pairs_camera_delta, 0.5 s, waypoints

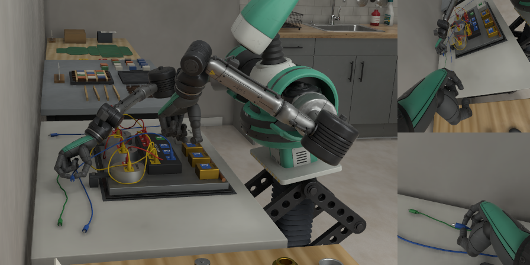R -357 135 1697, 2 97 -23, -99 -1 -14, 0, tips 18 36 106, 20 57 108, 6 44 64, -9 41 57, -21 40 52. L -22 29 1353, 14 98 16, 54 6 -84, 11, tips 17 -28 106, 17 -66 108, 6 -43 74, -10 -41 66, -21 -39 60. Base. Camera 680, 4 -96 -29

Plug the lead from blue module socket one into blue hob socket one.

R: position x=+38 y=-118 z=-6 rotation rx=+16.4 ry=-36.2 rz=-2.6 thumb thumb_x=+1 thumb_y=+7 thumb_z=-4 index index_x=+0 index_y=-7 index_z=-4 middle middle_x=+0 middle_y=+1 middle_z=-1 ring ring_x=-1 ring_y=+3 ring_z=-1 little little_x=+0 little_y=+1 little_z=-1 | L: position x=+0 y=+0 z=+0 thumb thumb_x=+0 thumb_y=+0 thumb_z=+0 index index_x=+0 index_y=+0 index_z=+0 middle middle_x=+0 middle_y=+0 middle_z=+0 little little_x=+0 little_y=+0 little_z=+0 | base forward=+0 left=+0 turn_left=+0.0
